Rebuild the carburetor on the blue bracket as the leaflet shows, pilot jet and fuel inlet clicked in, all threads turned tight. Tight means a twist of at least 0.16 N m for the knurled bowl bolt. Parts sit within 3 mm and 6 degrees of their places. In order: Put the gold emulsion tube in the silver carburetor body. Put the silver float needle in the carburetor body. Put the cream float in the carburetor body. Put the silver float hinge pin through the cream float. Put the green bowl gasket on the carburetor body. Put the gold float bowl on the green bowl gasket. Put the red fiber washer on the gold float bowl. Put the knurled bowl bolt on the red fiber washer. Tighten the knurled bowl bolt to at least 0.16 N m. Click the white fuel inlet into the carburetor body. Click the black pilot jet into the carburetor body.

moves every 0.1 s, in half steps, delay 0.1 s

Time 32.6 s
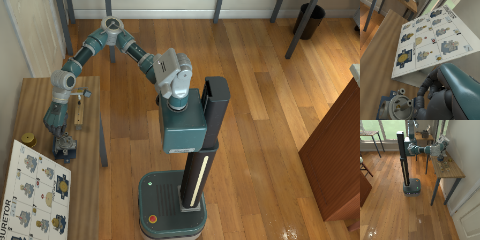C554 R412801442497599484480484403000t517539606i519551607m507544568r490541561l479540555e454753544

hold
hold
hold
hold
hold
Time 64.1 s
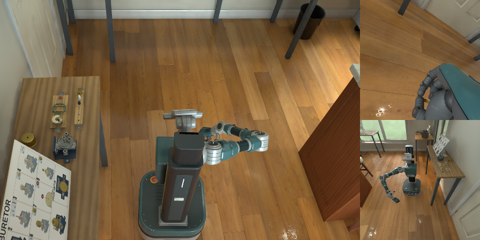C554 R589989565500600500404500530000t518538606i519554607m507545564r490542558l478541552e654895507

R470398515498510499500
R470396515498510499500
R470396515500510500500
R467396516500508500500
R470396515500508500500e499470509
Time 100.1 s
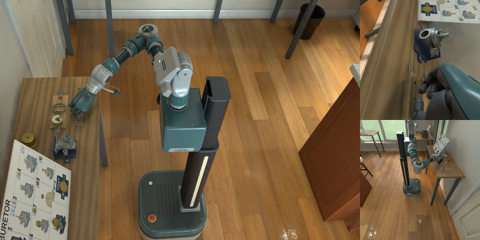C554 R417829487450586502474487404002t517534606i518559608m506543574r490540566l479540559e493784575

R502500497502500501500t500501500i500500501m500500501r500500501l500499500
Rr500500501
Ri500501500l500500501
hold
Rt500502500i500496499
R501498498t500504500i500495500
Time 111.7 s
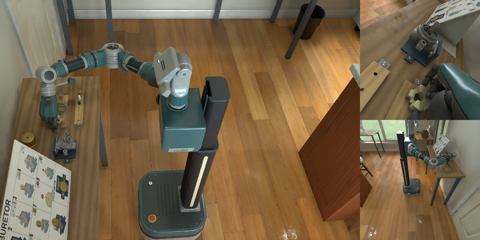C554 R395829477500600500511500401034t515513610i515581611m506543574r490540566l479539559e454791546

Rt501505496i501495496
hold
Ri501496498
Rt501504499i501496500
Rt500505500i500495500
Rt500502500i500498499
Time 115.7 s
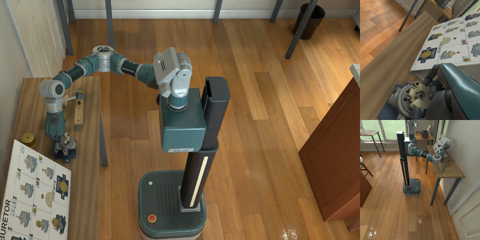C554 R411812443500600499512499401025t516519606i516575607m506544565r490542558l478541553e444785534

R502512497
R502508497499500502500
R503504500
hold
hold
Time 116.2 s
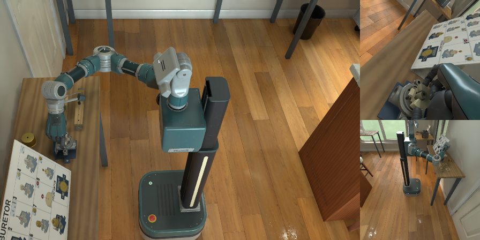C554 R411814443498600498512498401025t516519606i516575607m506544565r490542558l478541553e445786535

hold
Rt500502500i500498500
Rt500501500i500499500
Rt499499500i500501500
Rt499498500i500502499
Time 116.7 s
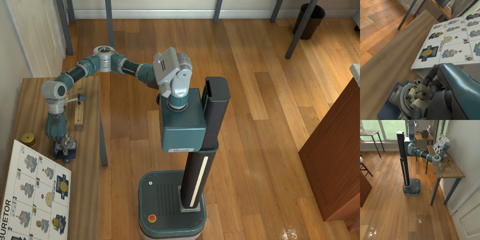C554 R411814443498600498512498401026t516519607i516575608m506544565r490542558l478541553e445786535

Rt499497501i500502500
Rt500497502i499503501
Rt500496503i499504504m500500501r500500501l500500501
Rm500499505r500500502l500499504
Rm500500506
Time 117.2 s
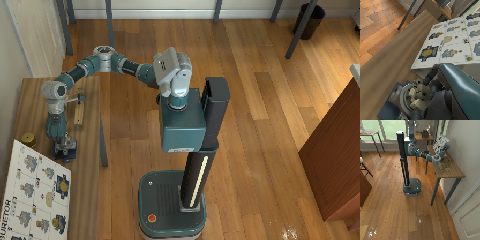C554 R411814443498600498512498401033t515514609i515580610m506544565r490542559l478541553e445786535

Rt500499501m500500506r500497504l500500503
R502492497m500500505r500498504l500500502
R502480497
R502462504502502501500t501505496i501494496r500501504l501499503
R506450516504508505500t502511496i502489497
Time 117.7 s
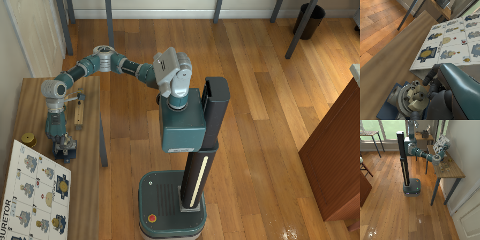C554 R411812442497600498512498401034t515513610i515581611m506543574r490539564l478540558e445785535

R509454533505518511500t502511497i502489498r500501502
R510474549507528515500t501510499i501490500
R510494559507532517500t501508500i501490500
R509504560509534519500i501494500e542486559
R510510559509534519500t501504500i501495500
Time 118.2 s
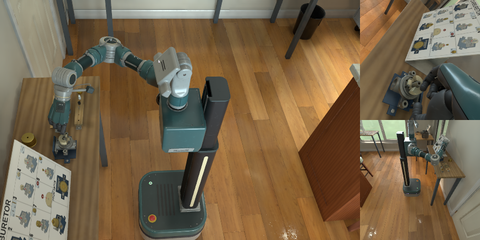C554 R413805456485599506488504401010t517529607i518563608m506543574r490540566l479539560e452779547

R511514557509534519500t500499500i500498499
R511518557509534519500t499498499i500495498m500500499r500500498l500500498
R510522556510534517500t500501500i500499500m500500501r500500499l501500500
R508524555510534517500t500500499
R509526553509534519500t500503499i500498499m500500499r500500499l500500499
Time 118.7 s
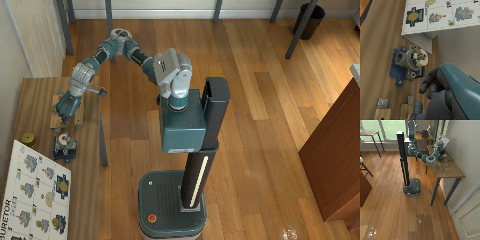C554 R414809469475595518461507408007t517530607i518560607m506543574r490540565l479539559e461778556

R509528553509534519500t500503500i500501500m500501500r500500501l500500501
R509528553509534519500t500502500i500499499m500500499r500500501l500500499e534502524
R508528555511534520500t500502501i500502501m500500501l500500501
R508526555511534520500t500501500
R509528553510532517500
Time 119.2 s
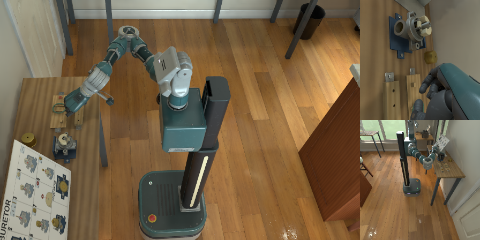C554 R415816484467588534434505425004t517533606i518561608m506543574r490540566l479539559e470780564

R507526546508530516500
R506526536506524512500
R505522521504514508500
R503518510502508504500
R503514502
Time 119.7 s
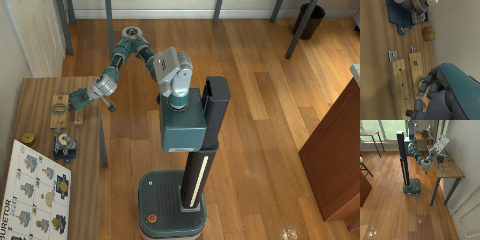C554 R417822494466583545420501439004t517533606i518561608m506543574r490540566l478539560e474783566

R503510500
R501504498502500501500
R501502498
hold
hold
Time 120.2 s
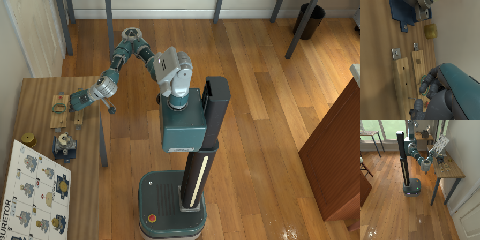C554 R417824495466582546420501441004t517533606i518561608m506543574r490540566l478539560e474784566

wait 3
R499504502
R497510505
R497514508
R498512506
hold
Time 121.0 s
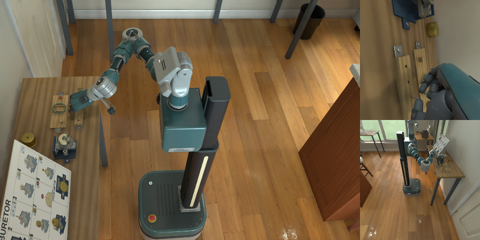C554 R416826496466582546420501441004t517533606i518561608m506543574r490540566l478539560e475785567

hold
hold
Rt500504500i500495500
R501500498
Rt500504500i500495500
Ri501495500
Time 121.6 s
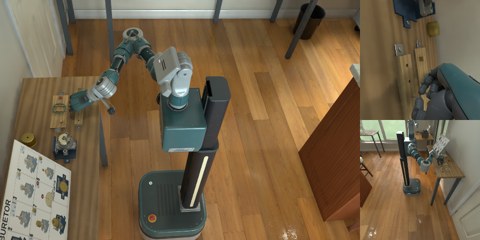C554 R415827497466582546420501440000t517536606i518557608m506543574r490540566l478539560e476785567

Ri501495499
Rt500501500i501495499
Rt500502500
Rt500500499i500499499
Rt500501499i500498499m500500498r500500498l501500498
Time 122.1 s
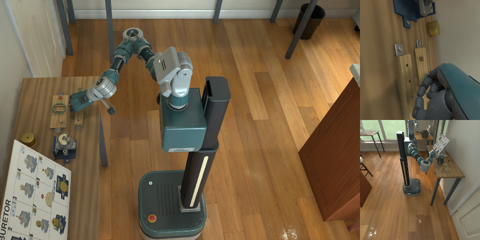C554 R415827497466582546420501440000t517538607i519553608m506543574r490540566l478539560e476785567

Rt500502498i500497498m500500497r500500497
Rm500500497l501500497
Rm500500497r500500497
Rm500500497l500501498
Rr500501498
hold
R502492497
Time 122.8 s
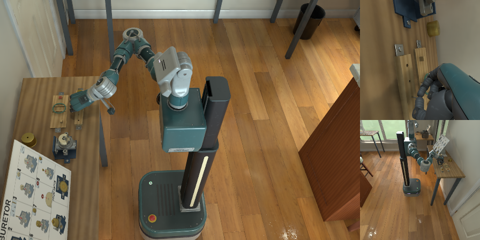C554 R415827497466582546420501440000t517537606i519552608m507544569r490540562l479540556e476785567

R502478497
R502468494495502497500
R500462486487506491500
R500468476479512488500
R498478469474514484500
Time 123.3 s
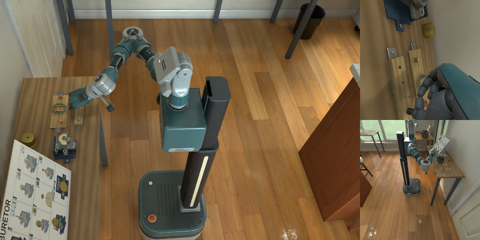C554 R416822495470585544419501442000t517537606i519552608m507544569r490541561l479540556e475783567

R499490467469516481500e487492494
R499492467468516480500
R500492468469516481500
R499492467469516481500
R499494467469516481500
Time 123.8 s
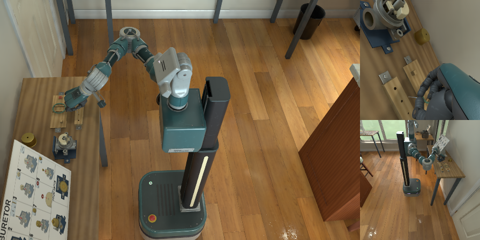C554 R416819486490597521411501455000t517537606i519552608m507544569r490541561l479540556e470782564

R499494467469516481500
R500494468469516481500
R500494468469516481500
R500494468469516481500
R500496468469516481500
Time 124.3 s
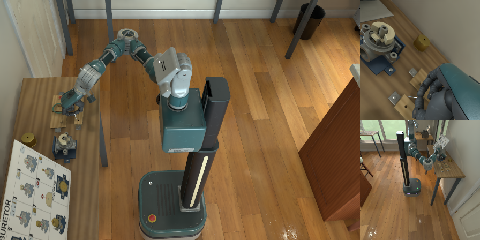C554 R415818477509599494406506467000t517537606i519552608m507544569r490541561l479540556e468784562

R500496468469516481500
R500496468469516481500
R500496468469518481500
R500496468469518481500
R500498468469516481500
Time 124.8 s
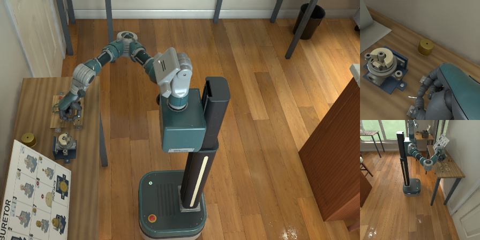C554 R416817469521592468404514477000t517537606i519552608m507544569r490541561l479540556e468786562

R501498467469516481500e503508500
R501498467469516481500
R503496468469516481500
R503498468469516481500
R503498468469516481500
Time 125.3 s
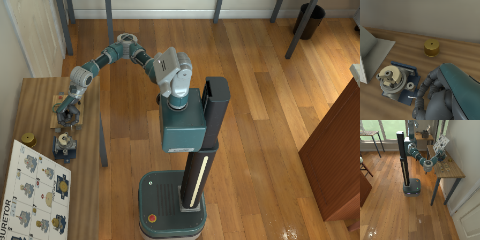C554 R416816460529576441404526486000t517537606i519552608m507544569r490541561l479540556e468789561

R501500471473514483500
R502500477478512487500
R503498482484508491500
R504498488489506495500
R503498492492504497500
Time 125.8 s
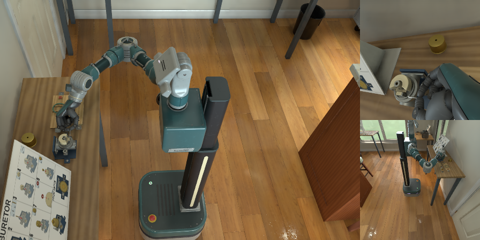C554 R416815453531557424407536489000t517537606i519552608m507544569r490541561l479540556e469794561

R502500494497502498500
hold
hold
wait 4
R502500497
R501500496500502500500
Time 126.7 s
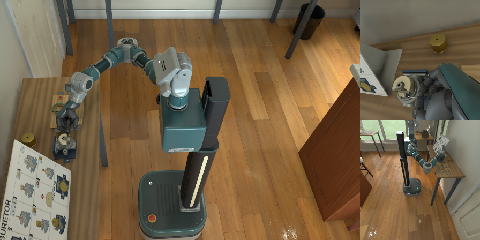C554 R416815452530554421408537490000t517537606i519552608m507544569r490541561l479540556e469794561

R502500494
R502500494
hold
hold
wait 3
R501498496500498500500
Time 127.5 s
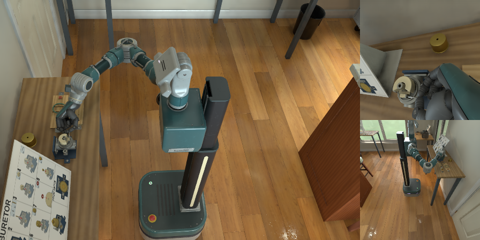C554 R416815451530554421408537491000t517537606i519552608m507544569r490541561l479540556e469795560

R502498494
R501498491500498500500
R503498490
R502498487
R505500486
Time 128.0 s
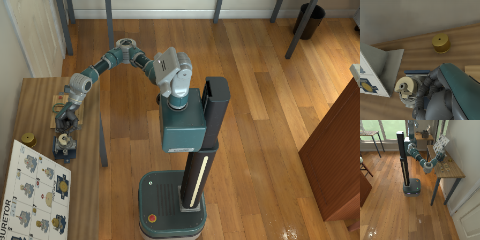C554 R415814450531553421408537489000t517537606i519552608m507544569r490541561l479540556e467795559

R504500491
hold
hold
hold
hold
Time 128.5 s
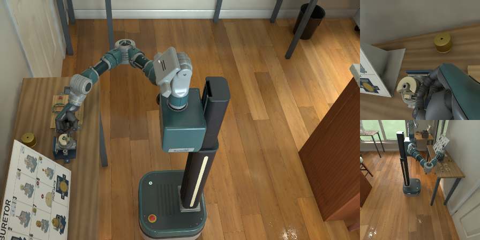C554 R416815449531553421408537489000t517537606i519552608m507544569r490541561l479540556e467795559

Rt500501500i500499500
Rt500499500i500499500
Ri500501500
Rt500498500i500502500
Rt500497500i499506500m500500501r500500501l500500501
Rt500498500i499506500m500500502r500500502l500500502
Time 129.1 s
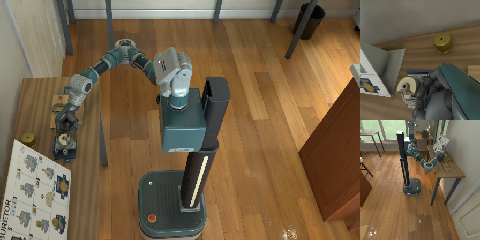C554 R416815449531553421408537489000t517536606i519553608m507543569r490541561l479540556e467795559

Rt501500500m500499503l500499503
Rt500501500m500499503r500500502
R502498501502500501500t500495501i499506500m500500502r500500502
R499498509507498505500t500490501i499511500m500501502r500500502l500500501
R497498510516496509500t500491501i499511500
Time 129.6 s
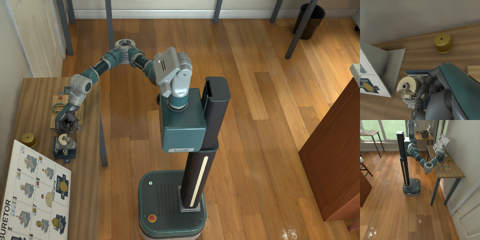C554 R416815449531554421408537489002t517534606i518560608m507543572r490541564l478539558e467795559

R497498505527494514500t499493501
R497498498533494516500t499497500m500500501
R496498495535494517500t500498499
R498498496535494517500t500499499
R498498496536492518500
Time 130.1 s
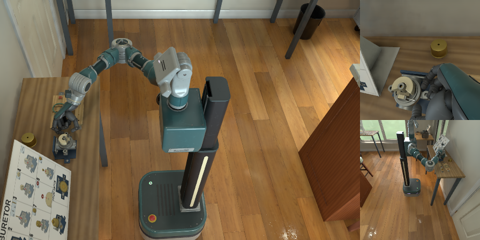C554 R414815451527572436405529493018t517524607i517571608m507543574r490541565l478539559e462791556

R498500496536492518500e468470473
R498498496536492518500
R498498496535494517500
R498500496535494517500
R498502496535492517500
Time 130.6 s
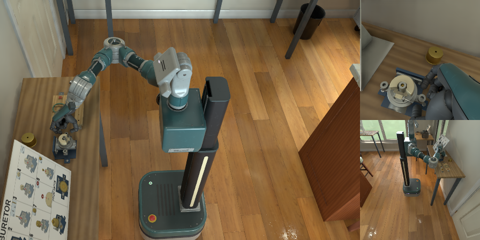C554 R412816452516593466401515494019t517523607i517571608m507543574r490541565l478539559e452784546

R498500496535492520500
R498500496533494519500
R498500496528494515500
R498500496522496511500
R500500497517498507500
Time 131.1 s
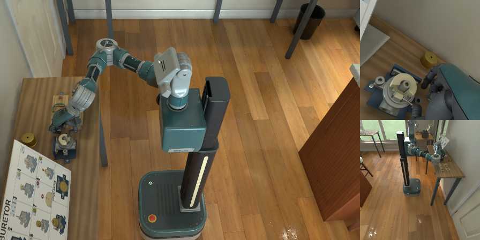C554 R411816452504600491401504490019t517523607i517571608m507543574r490541565l478539559e447780540

R502500497511498505500
R501500498507498505500
R501500498503498502500
hold
hold
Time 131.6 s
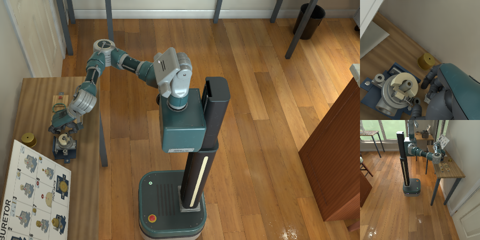C554 R410816452500600501401500488019t517523607i517571608m507543574r490541565l478539559e445778537

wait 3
R505500493
R505502489
R504500483
R503496482
R503494482
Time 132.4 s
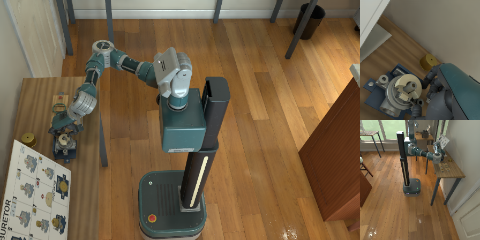C554 R411817450500600501401500488019t517523607i517571608m507543574r490541565l478539559e445779535

R504496483
R504498488
hold
hold
hold
hold
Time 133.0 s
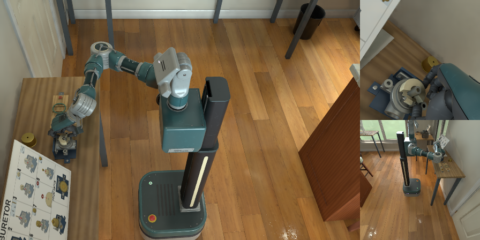C554 R411816448500600501401500489019t517523607i517571608m507543574r490541565l478539559e443778532

R501492508
R501482520
R498466538
R497456549
R496460544e524478539
R499472529
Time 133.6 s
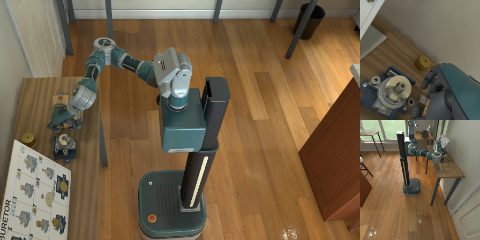C554 R410810455500600501401500489019t517523607i517571608m507543574r490541565l478539559e446776538

R499486512
hold
R501498498
hold
hold
Rt500500501i500501502m499500501
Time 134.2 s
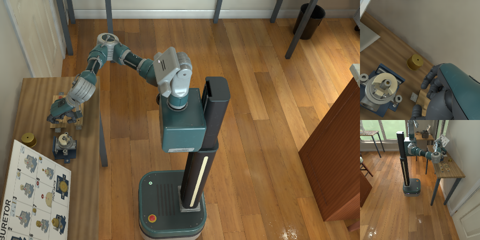C554 R410807459500600501401500488019t517523607i517571608m507543574r490541565l478539559e449774542

Rt501495508i500508510m499501511
Rt502482517i501521517m498510532
Rt499471516i504528514m499539547
Rt500472508i506524505m501559538
Rt497482500i506512500m502545518
Rt498492498i503505499m502526502
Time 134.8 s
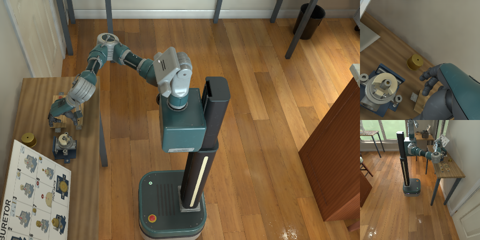C554 R410807459500600501401500489078t517496625i520601626m505577623r490541565l478539559e449774542

Rm500511499
hold
R500500503500496500500t500507501i500494501m500492500
R496504512500490500500t500511501i500488501m500488500
R490508527500480500500t500512501i500488501m500488500
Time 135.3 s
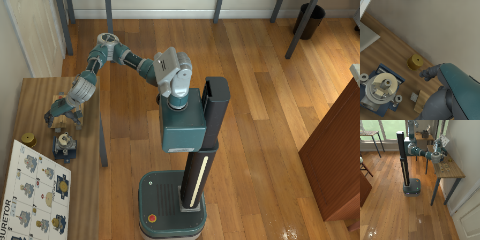C554 R409807459500600501401500487094t515492624i523601625m506600625r490541565l478539559e450774543

R485510538499468502500t500505501i500499500m501500500
R482512546499462502500t500514501i500495501m500495500r500500499l501500499
R481512548499460502500t500503500i500497500m500497500r500500501l501500500
R481514548499460502500i500498499
R482512546499460502500i500500499
